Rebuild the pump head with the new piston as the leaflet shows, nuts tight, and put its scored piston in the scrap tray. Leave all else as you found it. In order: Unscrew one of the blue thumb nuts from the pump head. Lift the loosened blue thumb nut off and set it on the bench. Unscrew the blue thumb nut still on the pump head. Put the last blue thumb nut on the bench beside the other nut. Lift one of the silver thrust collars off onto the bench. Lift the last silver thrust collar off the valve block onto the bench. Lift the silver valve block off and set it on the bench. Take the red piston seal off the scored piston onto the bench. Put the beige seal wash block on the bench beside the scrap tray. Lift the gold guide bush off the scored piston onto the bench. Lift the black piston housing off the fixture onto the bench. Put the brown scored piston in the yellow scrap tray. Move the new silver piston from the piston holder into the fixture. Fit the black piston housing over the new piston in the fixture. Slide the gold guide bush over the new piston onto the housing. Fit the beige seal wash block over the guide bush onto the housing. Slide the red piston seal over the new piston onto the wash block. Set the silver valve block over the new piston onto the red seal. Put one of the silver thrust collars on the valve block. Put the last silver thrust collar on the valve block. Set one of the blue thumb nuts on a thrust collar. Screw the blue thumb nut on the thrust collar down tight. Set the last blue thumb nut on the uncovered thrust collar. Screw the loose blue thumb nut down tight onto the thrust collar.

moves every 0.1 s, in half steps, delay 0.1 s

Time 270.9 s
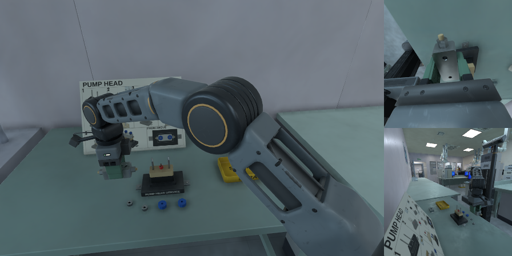C529 R441606371501600500489500599036e510537325

R433552459
R446566465
R457574472
R472574484
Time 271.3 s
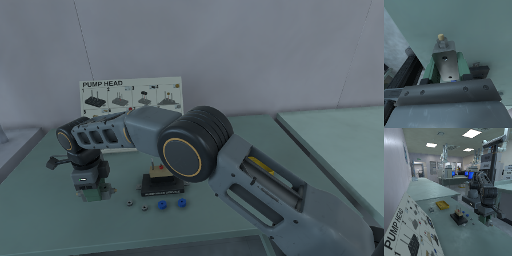C529 R428621363501600500489500599036e500549324

R485566492
R496546498
R500524500
R502508500
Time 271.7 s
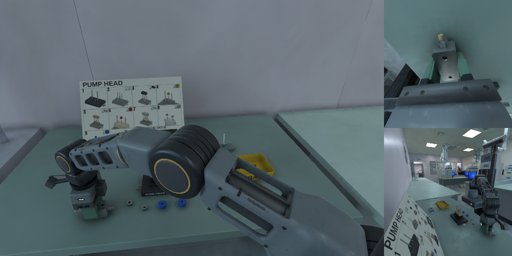C529 R426632362500600500489500599036e498555324

hold
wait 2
R500500500500500500510
R500500500500500500506
hold
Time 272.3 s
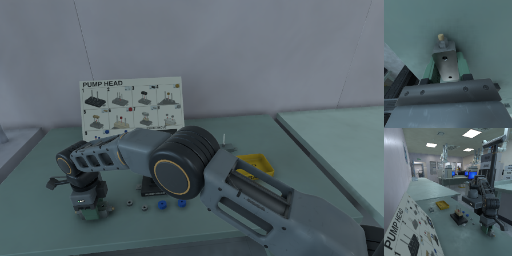C529 R426632362500600500489500599036e498556324

hold
hold
hold
hold
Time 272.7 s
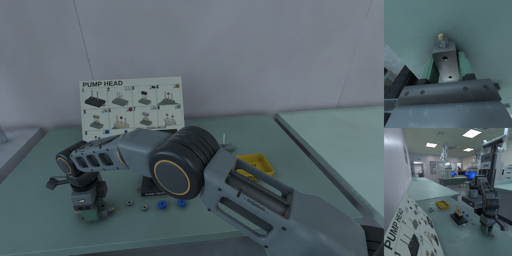C529 R426632362500600500489500599042e498556324

hold
R502474500
R504446500
R511424505
R522420515
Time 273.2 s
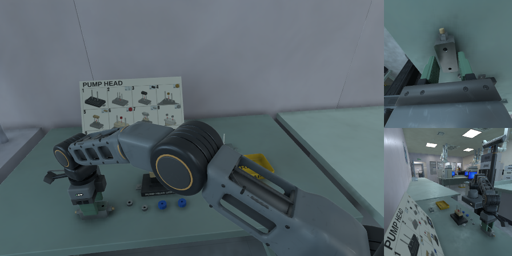C529 R427622362500600500489500599042e500550323

R543422528
R562430538500500500480
R575446546
R580458550
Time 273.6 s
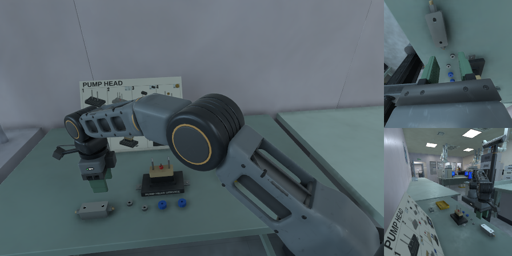C529 R439608370500600500489500599042e509538325

R584470553
R586476553
R588484553
R588490553
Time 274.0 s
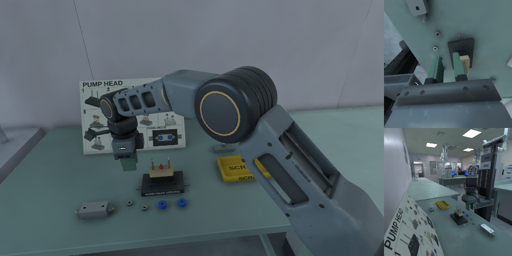C529 R458602382500600500489500599022e520529327

R586498553
R577510548
R547536528
R515558510
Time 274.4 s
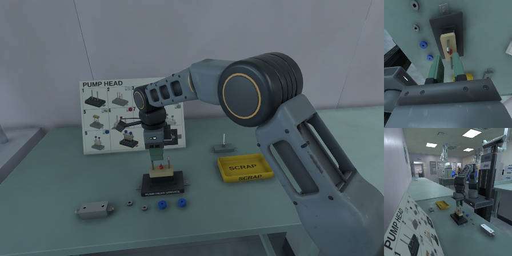C529 R473605391500600500489500599022e526526331

R500560500
R498550500
R500528500
hold
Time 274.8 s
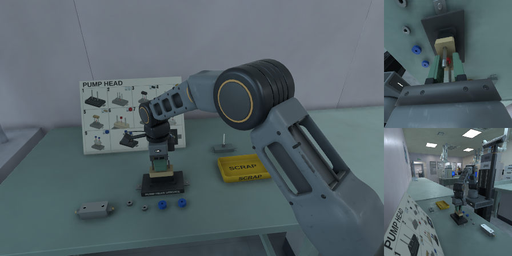C529 R473616391500600500489500599022e524530333

hold
R500498500500500500478
hold
hold
hold
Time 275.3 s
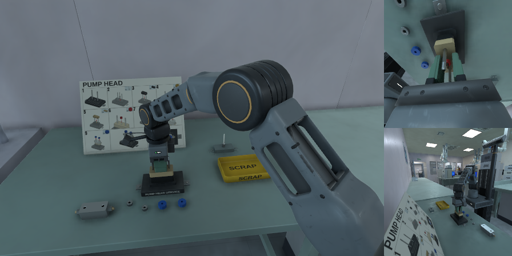C529 R473615391500600500489500599013e524530333

hold
hold
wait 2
R500476500
R500450500
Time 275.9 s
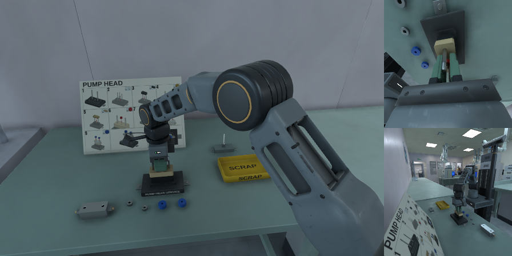C529 R473615391500600500489500599012e525529333

R500434500
R506436497
R534458482
R568484468
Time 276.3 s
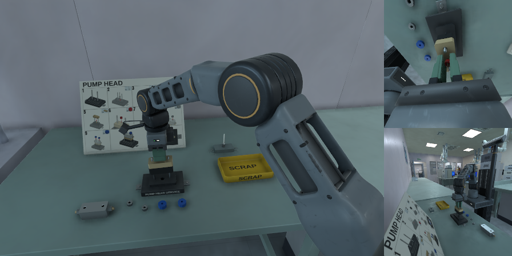C529 R474603391499600500489500599012e529524329

R597510454
R611532435
R596552442
R558556471
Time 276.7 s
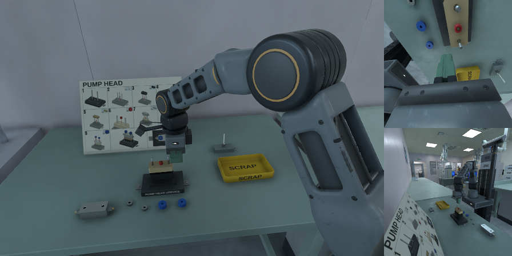C529 R492605382499600501490499599000e538515322

R528532487
hold
hold
R491478505500500500522
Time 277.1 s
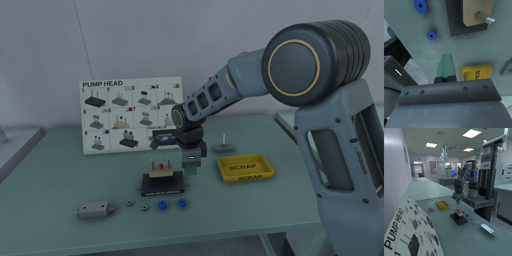C529 R497611379500600500489500599000e539515322

R479458509
R455454521
R431462534
R418476540
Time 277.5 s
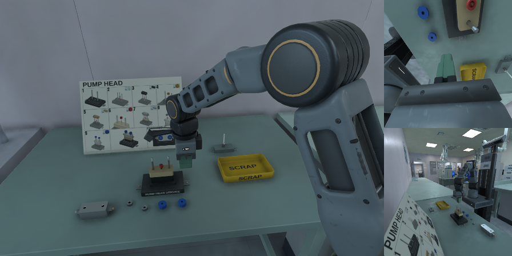C529 R490603383500600500489500599003e536517323

R421490538
R438502530500500500500
R457510521
R479508509
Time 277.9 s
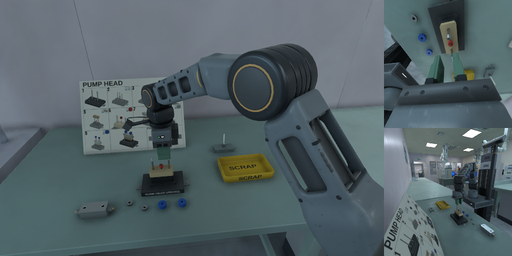C529 R475602390500600500489500599022e527525330

hold
hold
hold
hold
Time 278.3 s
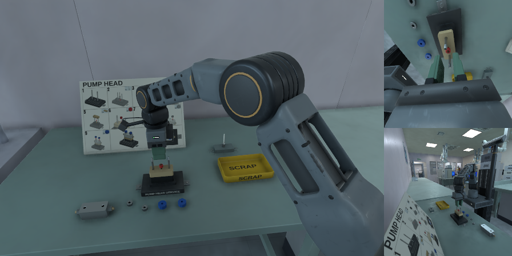C529 R473603391500600500489500599022e527526330

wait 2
R500514500
R500530500
R500540500
R500540500
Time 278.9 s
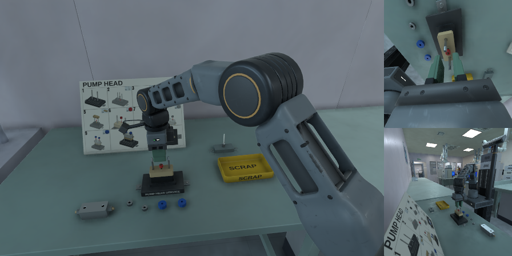C529 R473607391500600500489500599022e526527331

R500534500
R500526500
R502514500
hold
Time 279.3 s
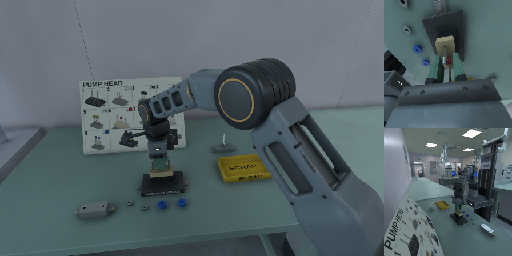C529 R473614391500600500489500599022e525529333

hold
R500500500500500500478
hold
hold
hold
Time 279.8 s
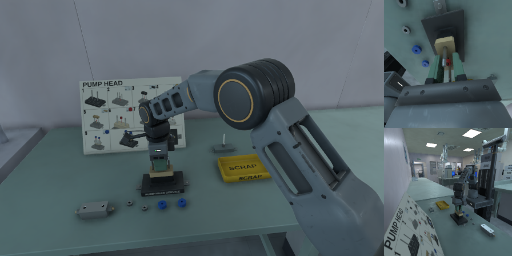C529 R473614391500600500489500599016e525529333

hold
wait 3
R500498500
R500494500
R500492500
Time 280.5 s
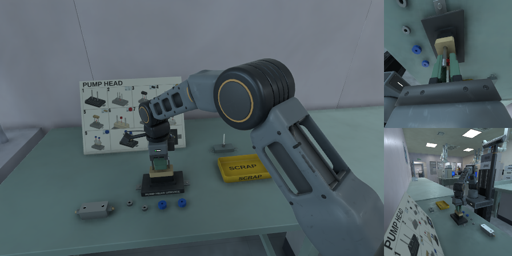C529 R473614391500600500489500599012e525529333

R500492500
R500490500
R500488500
R500484500
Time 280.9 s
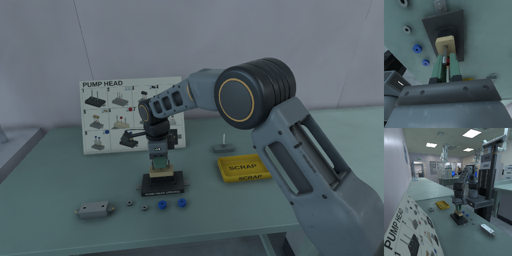C529 R473612391500600500489500599012e525528332

R500482500
R500486500
hold
hold
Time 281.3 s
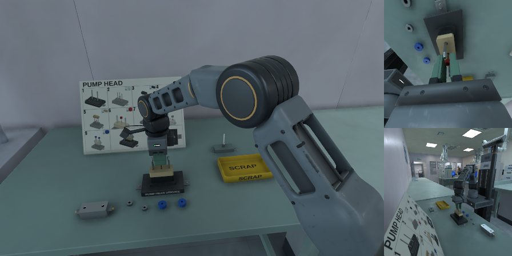C529 R473609391500600500489500599012e526528332

hold
R500474500
R506450497
R536460482
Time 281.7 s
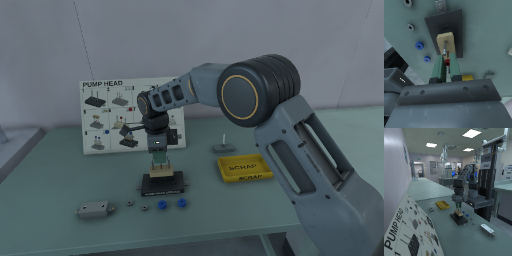C529 R474604391500600500489500599012e527526330

R566488468
R582512460
R584530458
R579552462
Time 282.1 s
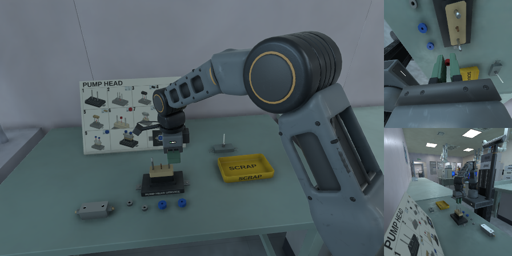C529 R490605383500600500489500599012e537517323

R571566467
R554578474
R541588481
R524586489
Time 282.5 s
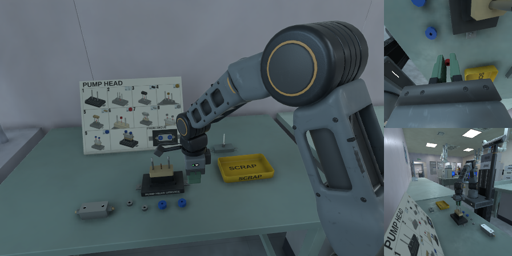C529 R502622377500600500489500599012e539516324

R513576496
R504552499
R500530500
R500512500
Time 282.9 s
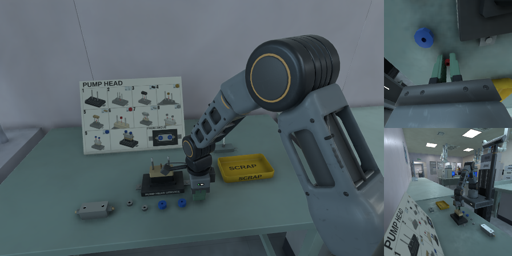C529 R504634376500600500489500599012e536520329

hold
hold
R500504500500500500510
R500504500500500500507
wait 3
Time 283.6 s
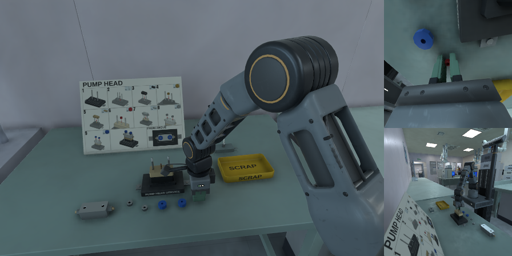C529 R504634376500600500489500599013e536520329

hold
hold
hold
R500488498
R500472500500500500527
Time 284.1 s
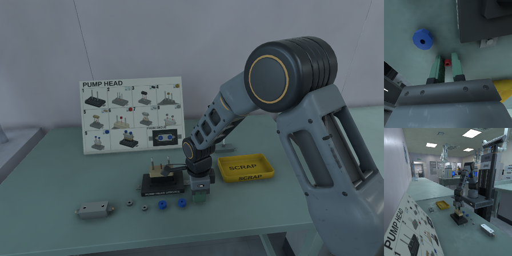C529 R504634376500600500489500599019e536520329

R496444501
R489424505
R476414511
R464416518
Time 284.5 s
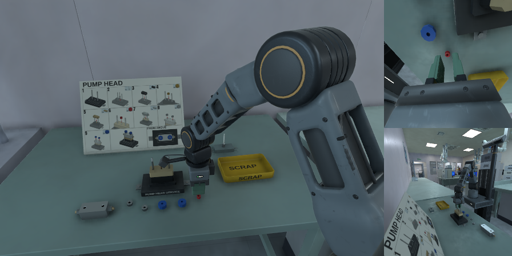C529 R502621377500600500489500599030e539515323

R448424526
R438436530
R427454535
R421468538
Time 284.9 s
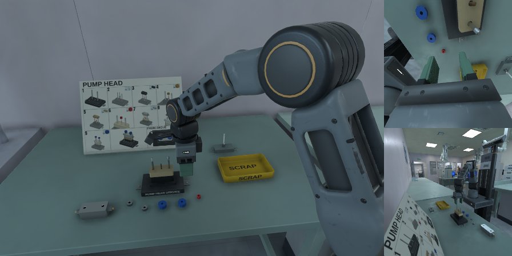C529 R490605383500600500489500599046e536517324

R421484538
R427502535
R455528523
R485548508
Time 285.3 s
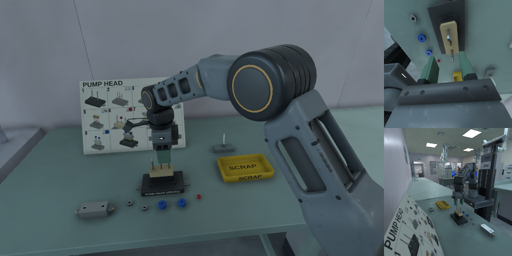C529 R474604391501600500489500599046e526526331

R500556500
R502558500
R500550500
R502536500
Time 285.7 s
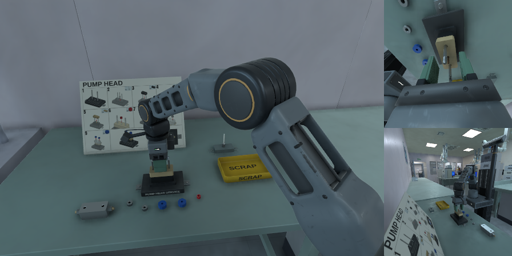C529 R473616391500600500489500599046e524530333

R500518500
R500506500
hold
R500500500500500500460
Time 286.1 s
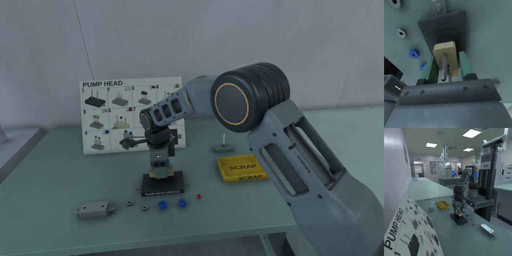C529 R473619391500600500489500599046e524531334

R500500500500500500460
R500500500500500500460
R500498500500500500460
hold
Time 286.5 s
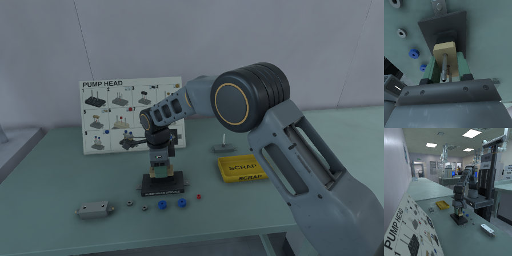C529 R473619391500600500489500599036e524531334

hold
R502500500
hold
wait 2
R500480500
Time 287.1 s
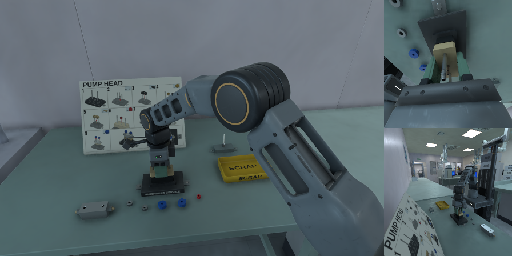C529 R474619391500600500489500599036e524531334

R500458500
R500444500
R500442500
R500442500
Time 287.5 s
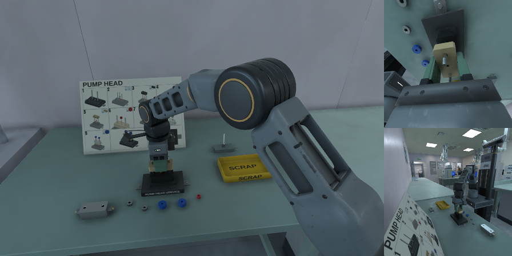C529 R473610391500600500489500599036e526527331

R506444497
R540464487
R577484477
R598500470
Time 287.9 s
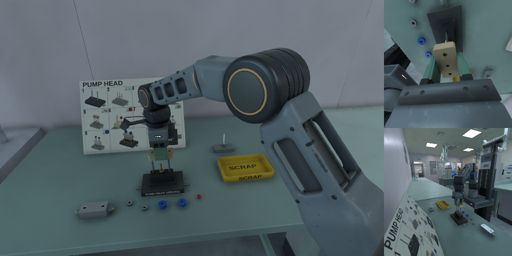C529 R479601389500600500489500599036e532520327

R603512469
R601524468
R599532468
R597544470
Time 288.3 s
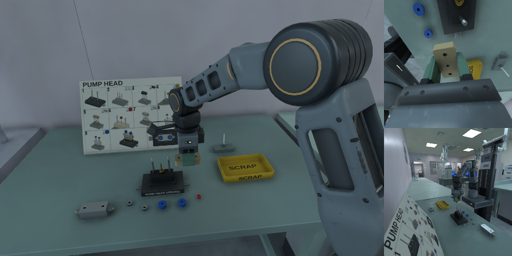C529 R501604382500600500489500599036e544512319

R590556473
R575572477
R561582481
R540584487
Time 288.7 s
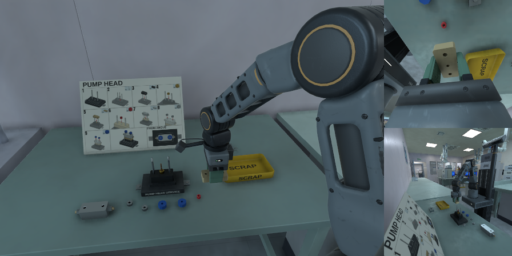C529 R519618377500600500489500599036e548512320

R521578493
R508556497
R502530500
R500512500
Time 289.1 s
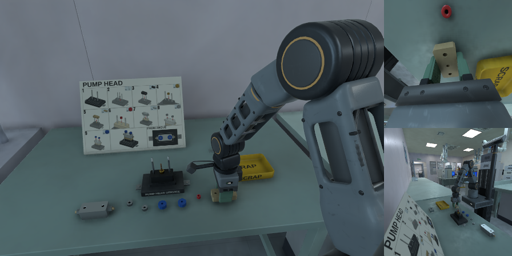C529 R523632375500600500489500599036e545516327

hold
hold
R500502500
hold
hold
R500504500500500500510
R500504500500500500506
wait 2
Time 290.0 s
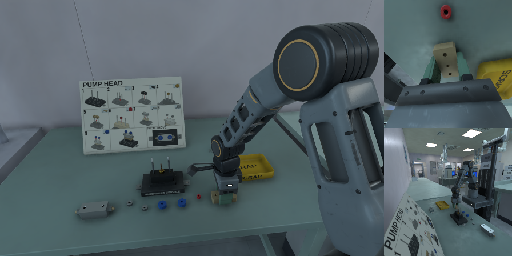C529 R523633375500600500489500599036e545516328

hold
hold
R500498500
hold
hold
